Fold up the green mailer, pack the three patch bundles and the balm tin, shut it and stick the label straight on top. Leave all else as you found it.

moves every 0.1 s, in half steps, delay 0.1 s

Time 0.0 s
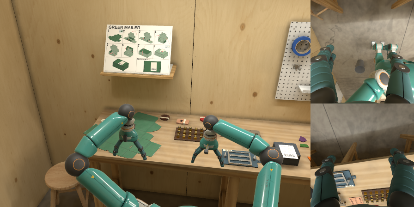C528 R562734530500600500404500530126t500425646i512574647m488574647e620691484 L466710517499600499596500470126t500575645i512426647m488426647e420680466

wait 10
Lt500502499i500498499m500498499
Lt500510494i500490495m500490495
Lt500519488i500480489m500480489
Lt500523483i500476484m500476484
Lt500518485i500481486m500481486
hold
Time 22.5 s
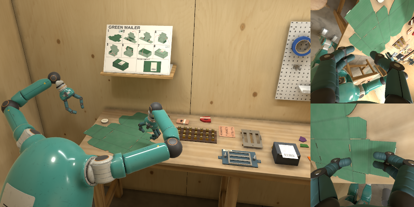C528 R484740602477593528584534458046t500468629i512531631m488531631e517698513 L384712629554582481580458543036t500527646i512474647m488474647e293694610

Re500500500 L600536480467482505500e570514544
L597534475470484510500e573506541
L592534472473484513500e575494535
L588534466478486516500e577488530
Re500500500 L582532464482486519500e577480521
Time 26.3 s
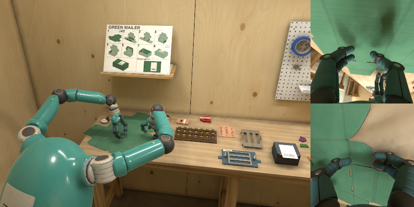C528 R486754621477593528584534458046t500468629i512531631m488531631e509706530 L445750616526594477550507587036t500527646i512474647m488474647e357682621

L500512500
L501514498
L500514500
L500514500
L500514500
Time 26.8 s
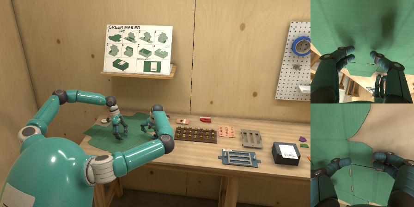C528 R486754621477593528584534458046t500468629i512531631m488531631e509706530 L445753616526594477550507587036t500527646i512474647m488474647e357684621

L500514500
L500514500
L500520500
L500524500
L500528500499500502500i500501501
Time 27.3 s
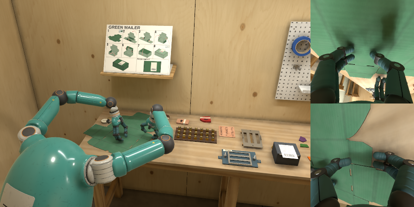C528 R486754621477593529584534458046t500468629i512531631m488531631e509706530 L446754616527594477549507587036t500526645i512473646m488474647e357685621

L498530499
L498532499
Li500502502
Lt500499500i500501501m500502500
Lt500495499i500503500m500505499
Lt500492498i500506499m500507498
hold
Lt500493499i500507500
R501506502 L498532499t500497500i500506501m500501500
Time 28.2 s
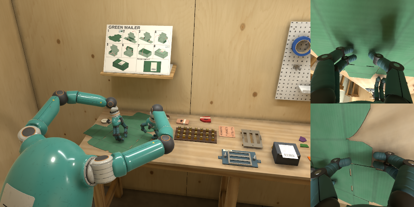C528 R486754621477593529584534458046t500468629i512531631m488531631e509706530 L446755615527594477549507587027t500521643i512473644m488480645e357685621

R501510502 Lt500500501i500504502m500498501
R501512502 Lt500502501i500503502m500497501
R501512502 Lt500503501m500496501
R503512503 Lt500504502i500502502
R503512503 Lt500504502m500497501
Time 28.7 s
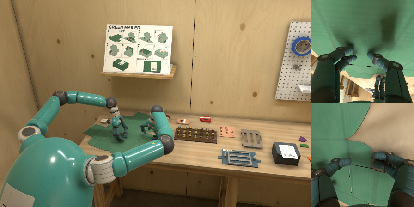C528 R486756621477593529584534458046t500468629i512531631m488531631e509707530 L446755615527594477549507587028t500521643i512473644m488478646e357685621

R502512501 Lt500505502i500501502
R501502502 Li500500502
Rm500502501 L499532502m500499500
hold
hold
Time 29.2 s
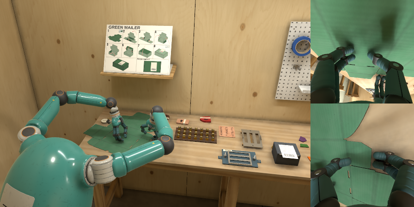C528 R486756621477593529584534458046t500468629i512531631m488531630e509707530 L446755615527594477549507587029t500521643i512473644m488475646e357685621

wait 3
R499504504
R493508508m500501501
R488508513499500502500
R485508514
R486508510
R489508509 L499534502
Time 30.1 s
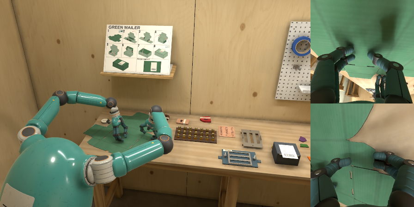C528 R484756622477593528584533457048t500468629i512531631m488534630e508707532 L446755615527594477549507587029t500521643i512473644m488475646e357685621

R489510509m500497502
R489510509m500495502
hold
Rm500492501
R491510508m500491501
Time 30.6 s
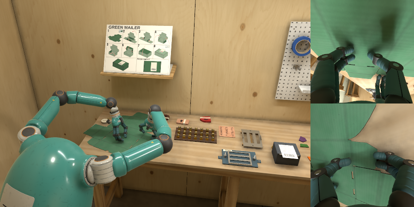C528 R484756623478594528584532457049t500468629i512531631m488536631e507707533 L446755615527594477549507587029t500521643i512473644m488475646e357685621

R491508510m500490501
R489506509m500489501
R491504510
R491502508m500487499
R491500510m500486499
R489500509498500499500m500486498
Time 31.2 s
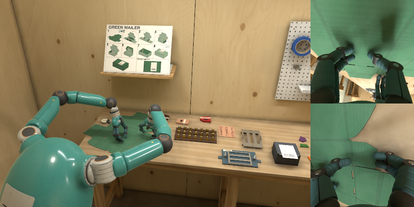C528 R484756623478594528584533457049t500468629i512531631m488536632e507707533 L446755615527594477549507587029t500521643i512473644m488475646e357685621

R486496510496500493500m500485497
R486492510493498488500m500484496
R486488510492498485500m500483495
R486484512492500485500m500482494
R483482514492500485500m500482494
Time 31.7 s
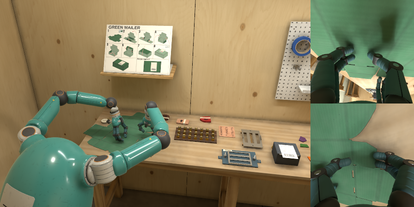C528 R483753623490597521588518455048t500468629i512531631m488535633e503702538 L446755615527594477549507587029t500521643i512473644m488475646e357685621

R481482513490500484500m500482494 Li500501502
R481486513490500484500m500482494
R479488513490500484500m500483494
R479490513490500484500m500485495
R482496511493500488500
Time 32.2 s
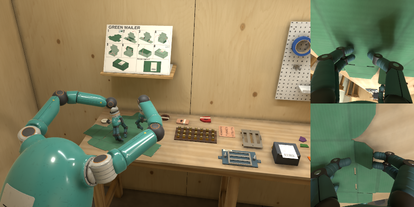C528 R481747624506599511589500455044t500468629i512531631m488526628e496696546 L446755615527594477549507587029t500521643i512473644m488475646e357685621

Rm500491498
Rm500495501
R495510503499500502500m500498502
Rm500500503
Rm500501504
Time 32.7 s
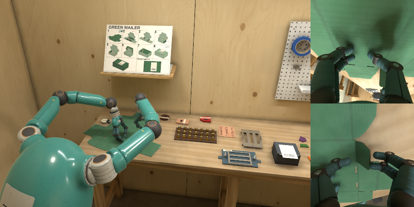C528 R480746625509599510589497455043t500468629i512531631m488523627e494695547 L446755615527594477549507587029t500521643i512473644m488475646e357685621

R494510505m500502504
Rm500501503
Rm500500502
R503502503
R506502502503502503500m500497500
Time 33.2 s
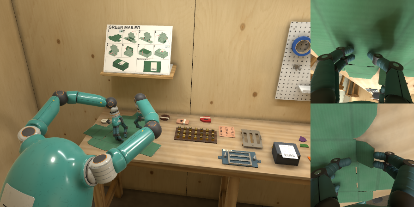C528 R480747625508599510589497455046t500468629i512531631m488531632e494696547 L446755615527594477549507587029t500521643i512473644m488475646e357685621

R511504499506504508500
R521508492508504515500m500501499
R531514487513504521500m500502499
R529528488515500526500
R519540491516498530500
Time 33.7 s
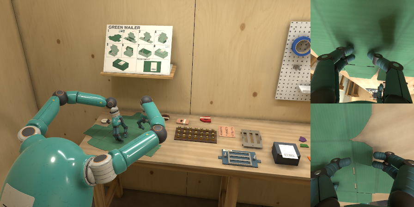C528 R485750622494598519587515453046t500468629i512531631m488530631e503700538 L446755615527594477549507587029t500521643i512473644m488475646e357685621

R502540501515496527500m500501500
R488528511512496522500
R476508518508498515500
R471488520505498510500
R466470521505498510500
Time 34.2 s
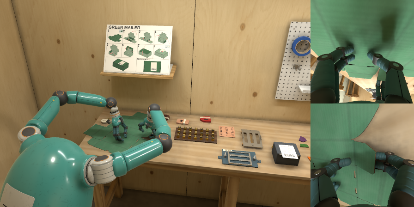C528 R479752625475592529584536458046t500468629i512531631m488531631e506706534 L446755615527594477549507587029t500521643i512473644m488475646e357685621

R466462523505498510500
R461468526505498510500
R453480530507498512500
R450500533508498515500
R453518530508498515500
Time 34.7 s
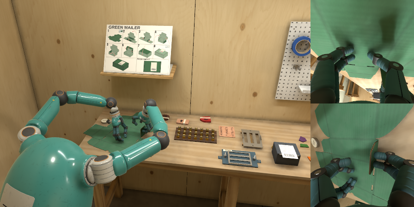C528 R468746631465588534580546462047t500468629i512531631m488532631e503706539 L446755615527594477549507587029t500521643i512473644m488475646e357685621

R464528522508498515500m500499499
R476532516509498513500
R491530510505498510500
R498524506502500507500
R501514504
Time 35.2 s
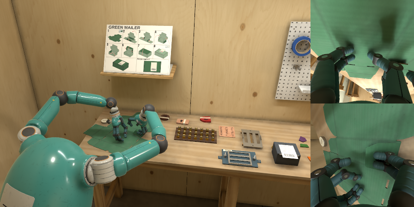C528 R462752635456581538575557466046t500468629i512531631m488530630e502713539 L446755615527594477549507587029t500521643i512473644m488475646e357685621

R501512502
Rm500500501
hold
Rm500501502 Lt500504502
hold
Rt500504500i500495500m500496501
R501508502
R504504501500500500500t500506500i500495500m500495500
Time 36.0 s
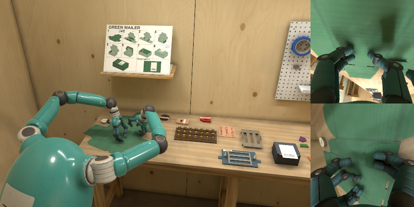C528 R462752634457582538575556466040t500471629i512527631m488528631e502713539 L446755615527594477549507587029t500521643i512473644m488475646e357685621

R506496500497500495500t500505500i500495500m500495500
R511486497496500493500i500495500m500495500 Lt500505502
R516480495495502490500t500503500i500495500m500495500
R521482492491502487500i500495500m500495500
R523486492490504484500t500503500i500495500m500495500
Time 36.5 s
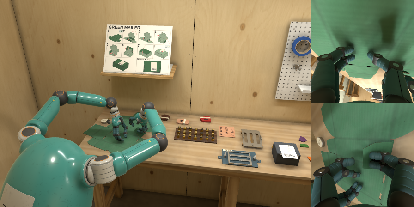C528 R466748632465587534580546462027t500476630i512520631m488520630e502708540 L446755615527594477549507587029t500521643i512473644m488475646e357685621

R523490492489504482500t500503500i500495500m500495500
R523494492489502480500t500504500i500495500m500495500
R521500494487502479500t500504500i500495500m500495500
R520504496487504479500t500504500i500495500m500495500
R520506498487504479500t500504500i500495500m500495500
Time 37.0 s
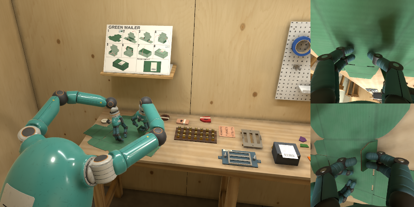C528 R472747630484595525586526456014t500482630i512513631m488513630e499701543 L446755615527594477549507587029t500521643i512473644m488475646e357685621

R519510499487504481500t500504500i500495500m500495500
R516510501489504482500t500505500i500495500m500495500
R515510500491502483500t500505500i500495500m500495500
R512508502492502485500t500505500i500495500m500495500
R510508503494502492500t500505499m500496500
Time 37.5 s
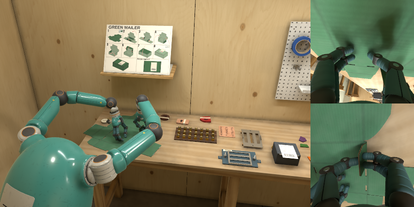C528 R476749629499599516587509452001t500488630i512506631m488506631e495698547 L446755615527594477549507587029t500521643i512473644m488475646e357685621

R508506502497500495500t500502498i500499499m500499499
R502504499501500496500t500505496i500496497m500496497
R499502496506500495500t500508494i500493495m500494495
R493496489510500495500t500509494m500493495
R487492481517500491500t500509495i500492496m500492496
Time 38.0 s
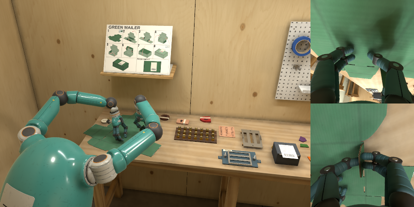C528 R476748627504598520587506452000t500489628i512506630m488506630e497697545 L446755615527594477549507587029t500521643i512473644m488475646e357685621

R481490473522500488500
R478494464525500487500
R474502461527498487500
R473508458527498485500
R474518461526500485500
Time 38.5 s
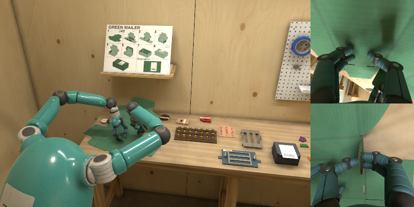C528 R471746618519587546588506453000t500490629i512506630m488505630e506696534 L446755615527594477549507587029t500521643i512473644m488475646e357685621

R475524465525498487500e518504474
R478528468522498488500
R481530473517498491500
R485530481512498493500
R489526488507498496500
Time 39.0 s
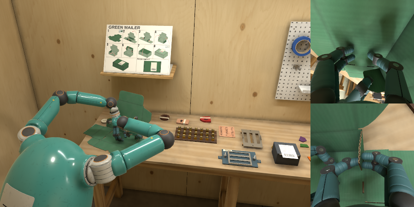C528 R467749612527575561589505454000t500489629i512506630m488505630e509699529 L446755615527594477549507587029t500521643i512473644m488475646e357685621

R492522493 Lt500504502
R495518496
hold
hold
R501502502500500500500
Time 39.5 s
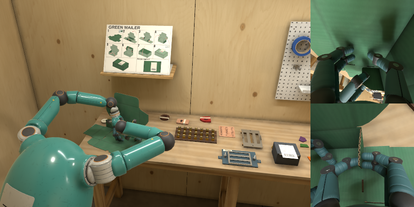C528 R467751610528573562589505454000t500490629i512506630m488505630e510700529 L446755615527594477549507587029t500521643i512473644m488475646e357685621

hold
hold
Rm500492494
hold
R501502502500500500500
hold
